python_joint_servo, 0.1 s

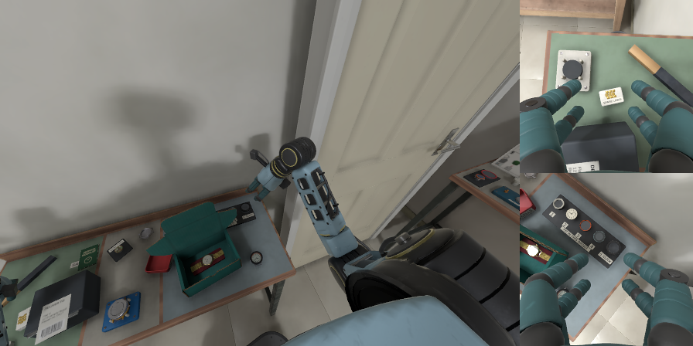R joints 10 15 6 123 33 -105 72, 482 -242 1050, 44 26 -86, 50 -87 -1, 40, tips 19 -28 131, 19 28 131, -19 28 131, -19 -28 131. L joints 27 15 6 79 -17 -97 156, 526 473 956, 7 48 -87, 99 -14 0, 57, tips 19 36 131, 19 -37 131, -19 -37 131, -19 36 131. Torso joints 815. Base. Camera 124 -41 1519, 62 -36 -70, -51 -86 0
right.servo_j([0.176, 0.269, 0.101, 2.155, 0.570, -1.832, 1.256])
right.gripper.move(0.040)
right.move_thumb(0.019, -0.028, 0.131)
right.move_index(0.019, 0.028, 0.131)
right.move_middle(-0.019, 0.028, 0.131)
right.move_ring(-0.019, -0.028, 0.131)
left.servo_j([0.474, 0.267, 0.113, 1.379, -0.297, -1.697, 2.724])
left.gripper.move(0.057)
left.move_thumb(0.019, 0.036, 0.131)
left.move_index(0.019, -0.037, 0.131)
left.move_middle(-0.019, -0.037, 0.131)
left.move_ring(-0.019, 0.036, 0.131)
torso.move(0.815)
base.move(0.000, 0.000, 0.000)

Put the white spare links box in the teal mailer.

right.servo_j([0.176, 0.269, 0.100, 2.156, 0.567, -1.831, 1.257])
left.servo_j([0.594, 0.216, 0.194, 1.103, -0.440, -1.603, 2.892])
left.move_thumb(0.019, 0.037, 0.131)
